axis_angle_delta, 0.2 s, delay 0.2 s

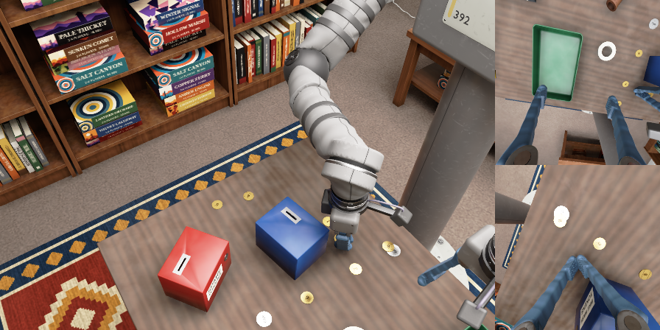R 455 78 13, -10 1 -99, 77 63 -7, 0. L 464 322 159, 0 0 -100, 0 -100 0, 124. Camera 847 367 790, -33 -56 -76, -84 54 -3

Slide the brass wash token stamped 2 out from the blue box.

right position: -4.9 -3.7 -0.3; rotation: -0.07 0.03 -1.00 7.8
left position: 0.0 0.0 0.0
